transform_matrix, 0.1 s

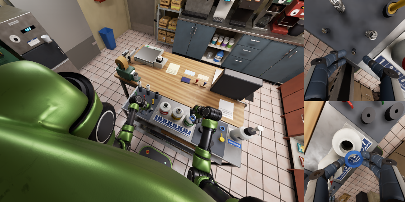R 495 -111 183, -3 -3 -100, -74 -67 4, 36, tips 0 -29 145, 12 24 146, -12 24 146. L 410 267 63, -1 1 -100, 58 -82 -2, 39, tips 0 29 146, 12 -27 147, -12 -28 146. Base. Camera 92 33 933, 44 24 -86, 48 -88 0
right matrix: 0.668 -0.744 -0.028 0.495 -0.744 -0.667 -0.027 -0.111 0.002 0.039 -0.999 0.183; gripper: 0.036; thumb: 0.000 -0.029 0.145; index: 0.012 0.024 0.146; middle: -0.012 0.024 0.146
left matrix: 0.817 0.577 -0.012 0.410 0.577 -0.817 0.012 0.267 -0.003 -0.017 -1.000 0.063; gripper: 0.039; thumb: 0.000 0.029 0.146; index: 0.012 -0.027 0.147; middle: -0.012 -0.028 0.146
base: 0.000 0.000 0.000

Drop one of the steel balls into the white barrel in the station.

right matrix: 0.668 -0.744 -0.025 0.500 -0.744 -0.667 -0.021 -0.103 -0.001 0.033 -0.999 0.181; gripper: 0.022; thumb: 0.000 -0.013 0.140; index: 0.012 0.010 0.143; middle: -0.012 0.010 0.142
